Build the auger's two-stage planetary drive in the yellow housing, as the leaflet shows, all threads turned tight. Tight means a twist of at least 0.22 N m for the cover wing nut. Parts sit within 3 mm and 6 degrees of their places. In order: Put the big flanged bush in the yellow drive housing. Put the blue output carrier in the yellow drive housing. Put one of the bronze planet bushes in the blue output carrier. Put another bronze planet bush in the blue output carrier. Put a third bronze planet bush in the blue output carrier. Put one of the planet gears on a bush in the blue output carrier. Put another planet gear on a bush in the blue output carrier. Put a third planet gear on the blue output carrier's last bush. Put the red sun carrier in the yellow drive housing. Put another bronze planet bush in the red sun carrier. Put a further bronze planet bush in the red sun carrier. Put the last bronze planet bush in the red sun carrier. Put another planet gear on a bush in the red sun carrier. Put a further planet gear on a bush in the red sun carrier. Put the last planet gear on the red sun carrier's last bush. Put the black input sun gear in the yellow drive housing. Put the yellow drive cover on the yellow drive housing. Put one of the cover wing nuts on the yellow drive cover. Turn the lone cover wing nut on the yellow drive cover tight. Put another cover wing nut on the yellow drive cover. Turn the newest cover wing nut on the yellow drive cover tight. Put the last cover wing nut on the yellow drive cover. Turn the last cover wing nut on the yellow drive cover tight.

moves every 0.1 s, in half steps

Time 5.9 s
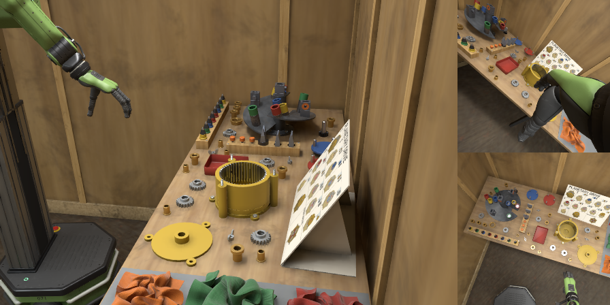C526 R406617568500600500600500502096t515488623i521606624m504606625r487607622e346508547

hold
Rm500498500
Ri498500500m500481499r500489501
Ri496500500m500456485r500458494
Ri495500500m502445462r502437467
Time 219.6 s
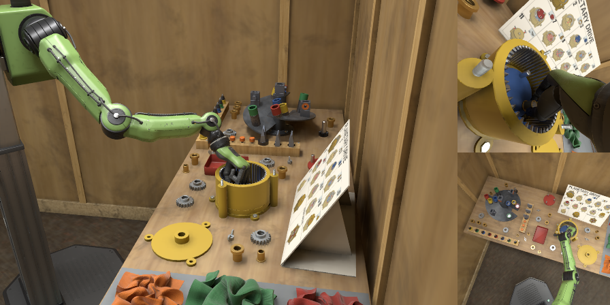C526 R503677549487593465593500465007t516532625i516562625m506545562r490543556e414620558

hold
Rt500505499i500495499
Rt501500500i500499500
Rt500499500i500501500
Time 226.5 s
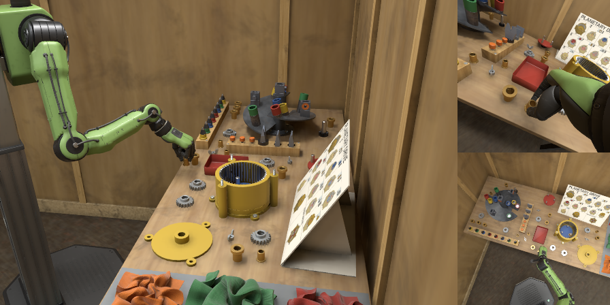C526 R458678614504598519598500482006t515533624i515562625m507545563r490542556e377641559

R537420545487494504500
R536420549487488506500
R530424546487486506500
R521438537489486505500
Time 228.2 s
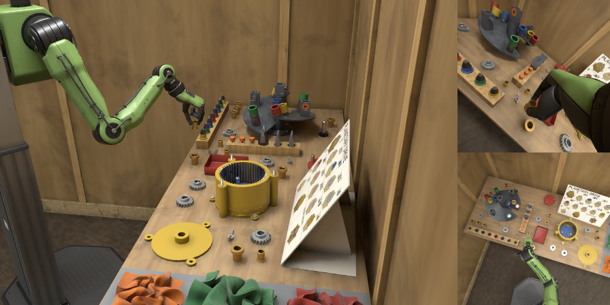C526 R464655644496600506600503507006t515533624i515562625m507545563r490542556e398640589

B500500563
R500500502 B500500569
R500500502 B500500575
B500500578
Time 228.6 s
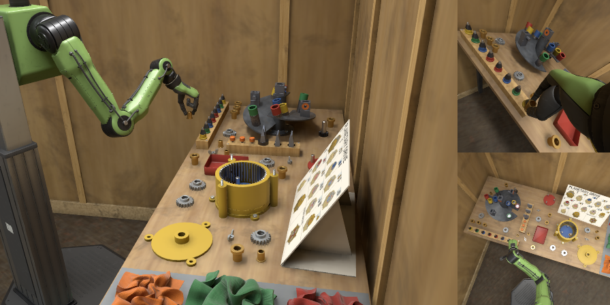C526 R456655672495600505596503527006t515533624i515562625m507545563r490542556e402640605

B500500581
B500500583
B500500583
B500500583
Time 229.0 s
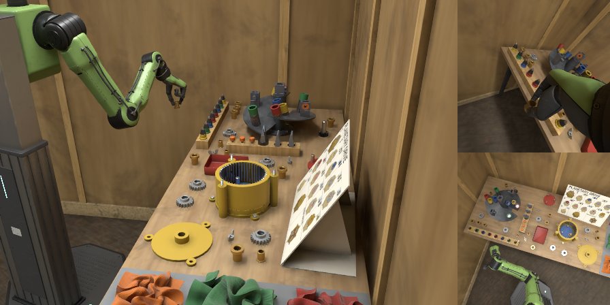C526 R438655702494600504587503549006t515533624i515562625m507545563r490542556e402640625

B499500580
B499500576
B500500571
B500500566
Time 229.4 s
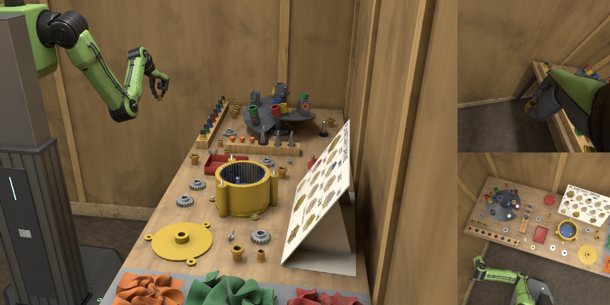C526 R415655726493600503574503567006t515533624i515562625m507545563r490542556e398640642

B500500559
B500500551
B500500542
B500500532
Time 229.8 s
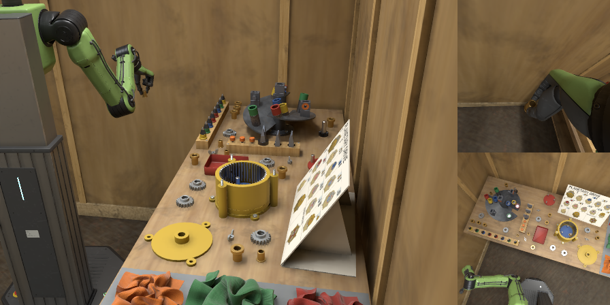C526 R397655740493600501562503578006t515533624i515562625m507545563r490542556e392640654

R500500498 B500500522
B500500513
R502500498 B498500504
B492500500
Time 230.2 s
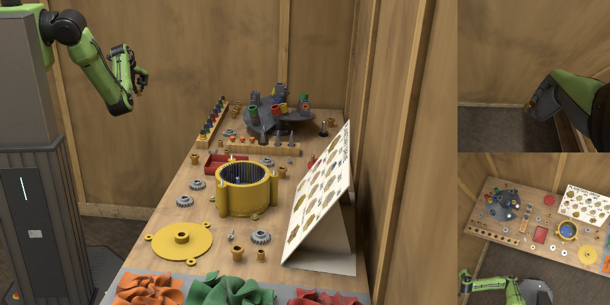C526 R391655743493600501559503581006t515533624i515562625m507545563r490542556e391640657

B483500499
B473500500
R499496496 B464500501
B456500502
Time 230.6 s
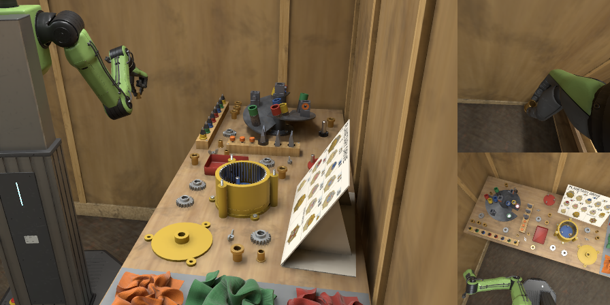C526 R392655732493600501559503581006t515533624i515562625m507545563r490542556e391640646

B448500502
B442500502
B437500502
B433500501
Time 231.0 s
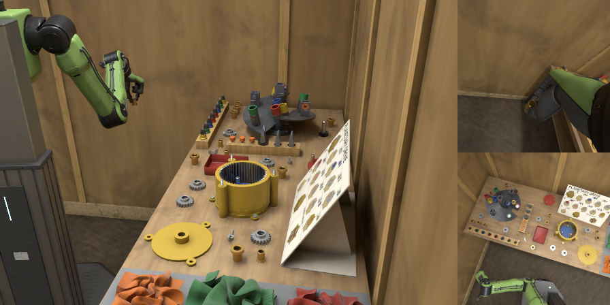C526 R392655709493600501559503581006t515533624i515562625m507545563r490542556e391640623

B430500501
B429500501
B429500502
B431500501
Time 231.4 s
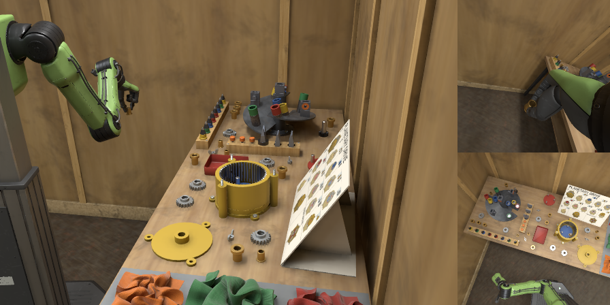C526 R392655679493600501558503581006t515533624i515562625m507545563r490542556e392640593

B433500501
B438500501
B444500501
B451500501
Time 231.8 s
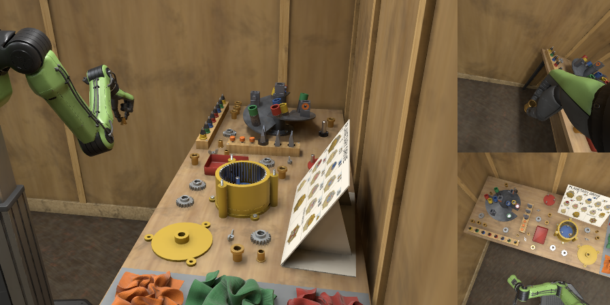C526 R392655652493600501558503581006t515533624i515562625m507545563r490542556e393640567

B458500501
B466500501
B475500500
B485500500
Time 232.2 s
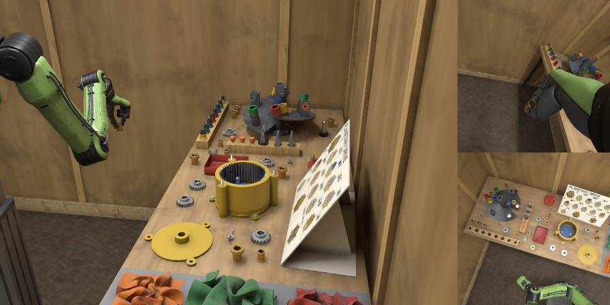C526 R392654637493600501558503581006t515533624i515562625m507545563r490542556e393640552

hold
B499500494
B500500484
B500500472
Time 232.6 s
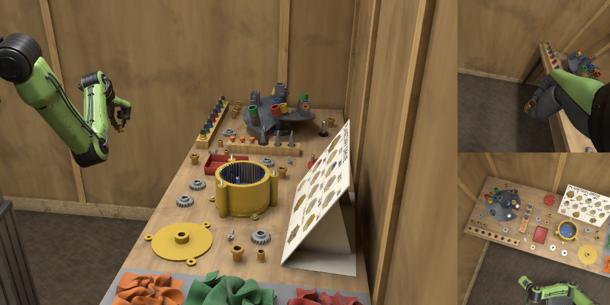C526 R394655635493600501559503580006t515533624i515562625m507545563r490542556e394640549

R501498494 B500500462
B500500452
R500500500 B500500445
B500500438
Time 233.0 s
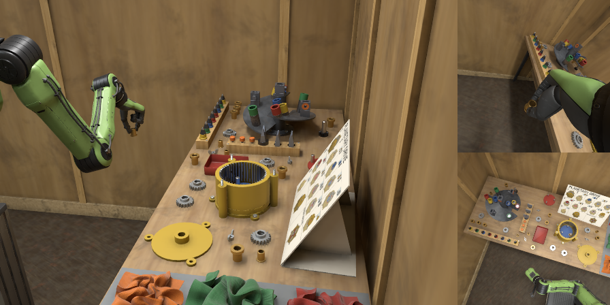C526 R411655624494600502569503572006t515533624i515562625m507545563r490542556e399640539

B500500431
R500498498 B500500425
B500500422
R500500498 B500500420
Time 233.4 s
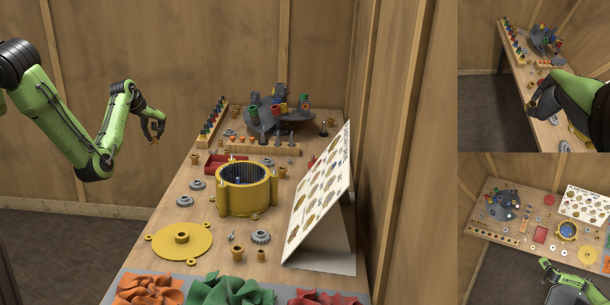C526 R434655603494600503583503555006t515533624i515562625m507545563r490542556e404640523

B500500418
B500500417
B500500419
B500500421
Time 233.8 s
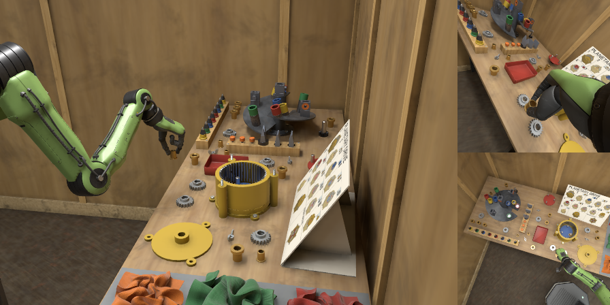C526 R454655574495600505594503534006t515533624i515562625m507545563r490542556e405640503

B500500426
B500500432
B501500438
B501500446
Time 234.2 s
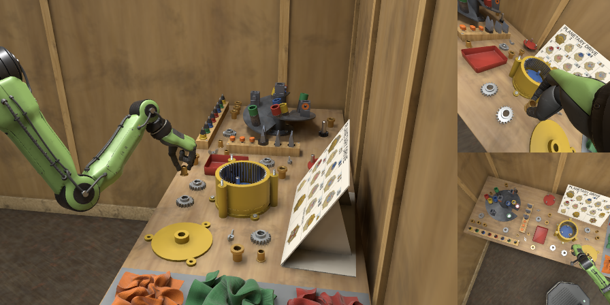C526 R464655546496600506599503514006t515533624i515562625m507545563r490542556e403640486

B500500455
B499500464
R500498502 B500500474
B500500485
